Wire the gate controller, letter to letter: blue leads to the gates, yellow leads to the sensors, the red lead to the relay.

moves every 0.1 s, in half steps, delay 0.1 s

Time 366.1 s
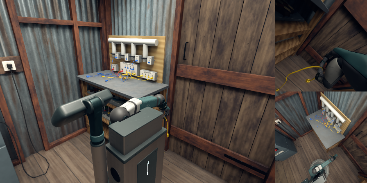C521 R553656504503600500566498575000t518535607i520550608m506544566e473600415

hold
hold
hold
R500498500
R500494500
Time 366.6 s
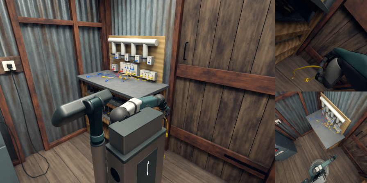C521 R553656504503600500566498575000t518535607i520550608m506544566e473600415

R500488500e500492500
R500482500e500482500
R500474500e500474500
R500468500e500468500
R500460500e500462500
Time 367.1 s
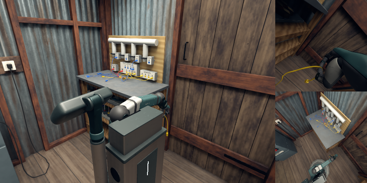C521 R553651504503600500566498575000t518535607i520550608m506544566e473595415

R500456500e500458500
R500450500e500458500
R500448500e500458500
R500452500e500458500
R500458500e500458500
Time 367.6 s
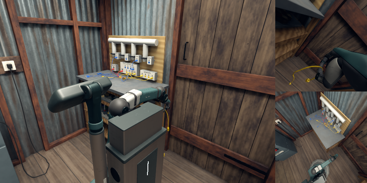C521 R553638504504600500566498575000t518535607i520550608m506544566e473584415

R500460500e500458500
R500460500e500458500
R500458500e500458500
R500460500e500458500
R500458500e500458500
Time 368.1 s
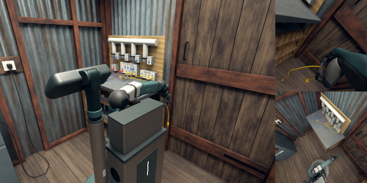C521 R553627504503600500566498575000t518535607i520550608m506544566e473573415

R500458500e500458500
R500456500e500458500
R500458500e500458500
R500460500e500458500
R500460500e500458500
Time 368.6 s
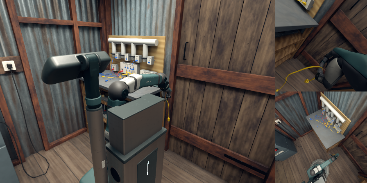C521 R553616504503600500566498575000t518535607i520550608m506544566e473562415

R500460500e500458500
R500456500e500458500
R500456500e500458500
R500458500e500458500
R500460500e500458500
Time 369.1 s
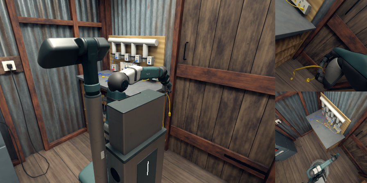C521 R553605504503600500566498575000t518535607i520550608m506544566e473551415

R500460500e500458500
R500456500e500458500
R500456500e500458500
R500456500e500458500
R500460500e500458500
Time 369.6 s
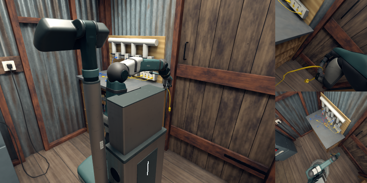C521 R553594504503600500566498575000t518535607i520550608m506544566e473540415

R500458500e500458500
R500458500e500458500
R500458500e500458500
R500458500e500458500
R500460500e500458500
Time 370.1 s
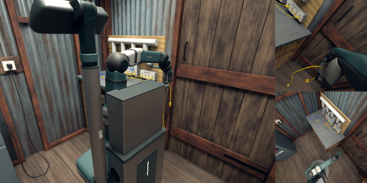C521 R553583504503600500566498575000t518535607i520550608m506544566e473529415

R498460500e500458500
R498456500e500458500
R500454500e500458500
R500458500e500458500
R500460500e500458500
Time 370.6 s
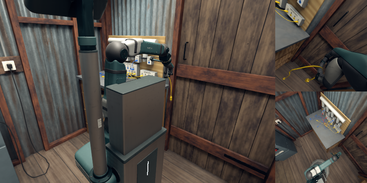C521 R553572504503600500566498575000t518535607i520550608m506544566e473517415

R500462500e500458500
R500466500e502458500
R500472500e502462500
R500478500e500474500
R500488500e500486500
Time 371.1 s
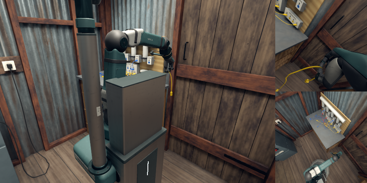C521 R553563504503600500566498575000t518535607i520550608m506544566e473508415

R500494500
hold
hold
hold
hold
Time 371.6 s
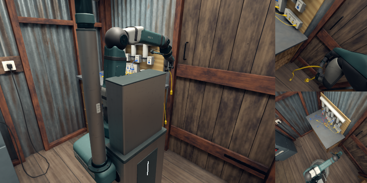C521 R553562504503600500566498575000t518535607i520550608m506544566e473507415

hold
R500496500
R500490500e500490500
R500482500e500482500
R500476500e500474500
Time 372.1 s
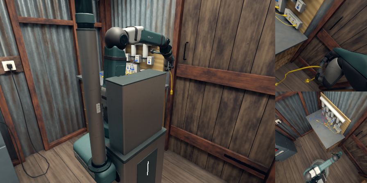C521 R553561504503600500566498575000t518535607i520550608m506544566e473505415

R500470500e500470500
R500462500e500462500
R500456500e500458500
R500450500e500456500
R500446500e500456500
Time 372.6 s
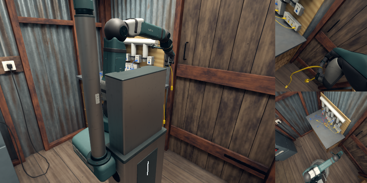C521 R553551504503600500566498575000t518535607i520550608m506544566e473495415

R500448500e500456500
R500456500e500458500
R500460500e500458500
R500460500e500458500
R500456500e500458500
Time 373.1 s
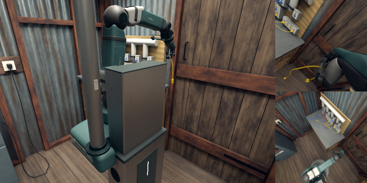C521 R553539504503600500566498575000t518535607i520550608m506544566e473484415

R500456500e500458500
R500458500e500458500
R500458500e500458500
R500458500e500458500
R500458500e500458500
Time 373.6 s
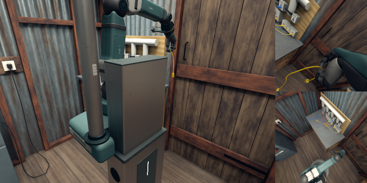C521 R553527504503600500566498575000t518535607i520550608m506544566e473473415

R500456500e500458500
R500456500e500458500
R500458500e500458500
R500460500e500458500
R500460500e500458500
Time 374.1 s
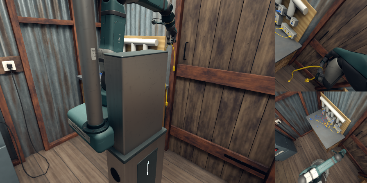C521 R553516504504600500566498575000t518535607i520550608m506544566e473462415

R500460500e500458500
R500456500e500458500
R498456500e500458500
R498458500e500458500
R500458500e500458500
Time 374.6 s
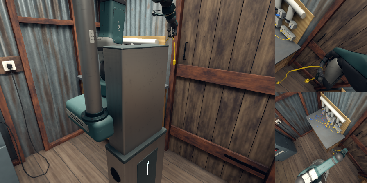C521 R553505504503600500566498575000t518535607i520550608m506544566e473451415

R500458500e502458500
R500458500e500458500
R500460500e500458500
R500458500e500458500
R500458500e500458500
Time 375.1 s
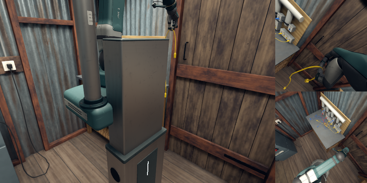C521 R553494503503600500566498575000t518535607i520550608m506544566e473439415

R500456500e500458500
R500458500e500458500
R500458500e500458500
R500458500e500458500
R500458500e500458500
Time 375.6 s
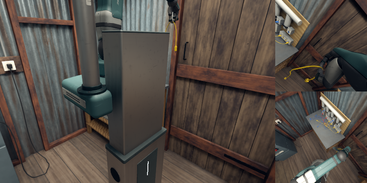C521 R553483504503600500566498575000t518535607i520550608m506544566e473428415

R500458500e500458500
R500458500e500458500
R500460500e500458500
R500464500e500458500
R500472500e500460500
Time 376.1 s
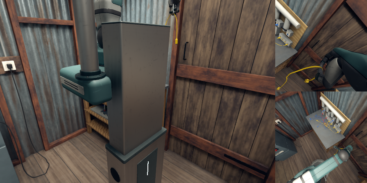C521 R553472503503600500566498575000t518535607i520550608m506544566e473417415

R500480502e500472500
R500488502e500486500
R500494500
hold
hold
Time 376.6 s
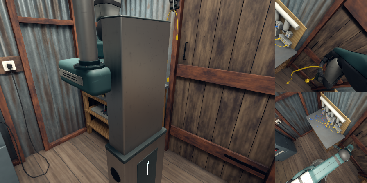C521 R553469504503600500566498575000t518535607i520550608m506544566e474413415

hold
hold
hold
hold
hold
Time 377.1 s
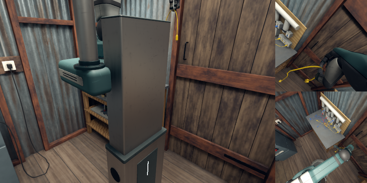C521 R553468504503600500566498575000t518535607i520550608m506544566e474413415

hold
hold
hold
hold
hold
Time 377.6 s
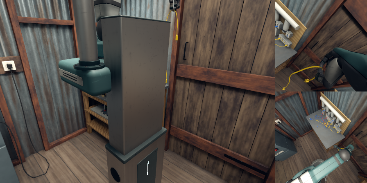C521 R553468504503600500566498575000t518535607i520550608m506544566e474413415

hold
hold
hold
B505500499
B514500499
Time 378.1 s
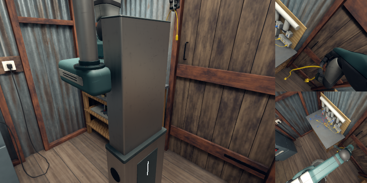C521 R553468504503600500566498575000t518535607i520550608m506544566e473413416

B524500500
B534500500
B543500500
B551500500
B557500500
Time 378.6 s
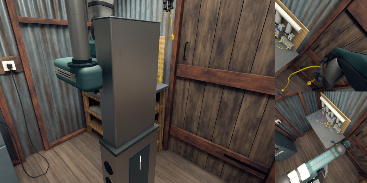C521 R541468515503600500567498575000t518535607i520550608m506544566e460413429

B562500500
B567500500
B570500500
B571500500
B570500500
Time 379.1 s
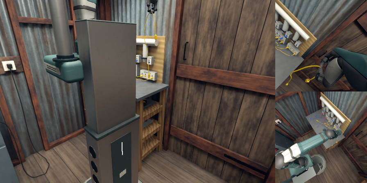C521 R517468540503600500567498575000t518535607i520550608m506544566e435413454

B568500500
B565500500
B560500500
B554500500
B547500500
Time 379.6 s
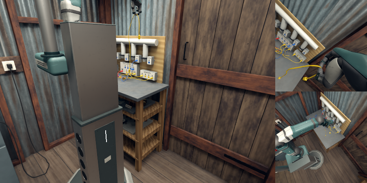C521 R492468564504600500567498575000t518535607i520550608m506544566e412413478

B539500500
B530500500
B520500500
B509500500
hold
